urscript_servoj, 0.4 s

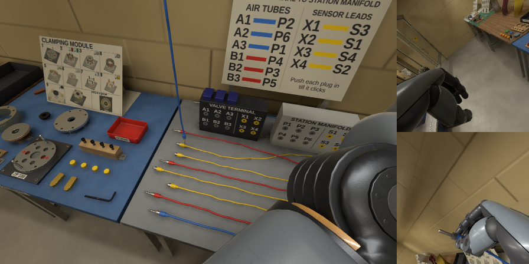R joints 112 111 -63 109 -90 50 -61, 517 -239 718, 71 70 -8, 70 -71 -5, 6, tips 15 35 124, 24 56 126, 6 59 125, -14 43 56. L joints 118 146 -67 110 -94 110 -155, 247 524 509, 0 1 -100, -68 -73 -1, 22, tips 16 -28 124, 25 -66 124, 6 -66 124, -13 -40 66. Torso joints 722. Base. Head -35 48. Camera 115 -45 615, 55 -38 -74, -57 -82 0
servoj([1.9469, 1.9412, -1.1042, 1.9045, -1.5636, 0.8649, -1.0669]) # right
rq_move(238) # right
set_thumb([0.015, 0.035, 0.124]) # right
set_index([0.024, 0.056, 0.126]) # right
set_middle([0.006, 0.059, 0.125]) # right
set_ring([-0.014, 0.043, 0.056]) # right
servoj([2.0610, 2.5568, -1.1718, 1.9151, -1.6463, 1.9264, -2.7000]) # left
rq_move(197) # left
set_thumb([0.016, -0.028, 0.124]) # left
set_index([0.025, -0.066, 0.124]) # left
set_middle([0.006, -0.066, 0.124]) # left
set_ring([-0.013, -0.040, 0.066]) # left
set_torso([0.722])
set_base([0.000, 0.000, 0.0000])
set_head([-0.6099, 0.8388])

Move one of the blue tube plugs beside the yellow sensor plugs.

servoj([1.9461, 1.9451, -1.1046, 1.9045, -1.5596, 0.8628, -1.0711]) # right
rq_move(255) # right
set_thumb([0.019, 0.061, 0.113]) # right
set_index([0.023, 0.041, 0.119]) # right
set_middle([0.006, 0.046, 0.119]) # right
set_ring([-0.013, 0.042, 0.057]) # right
servoj([2.0598, 2.5546, -1.1714, 1.9172, -1.6453, 1.9261, -2.6956]) # left
rq_move(196) # left
set_middle([0.006, -0.066, 0.125]) # left
set_base([0.000, 0.000, -0.1235])
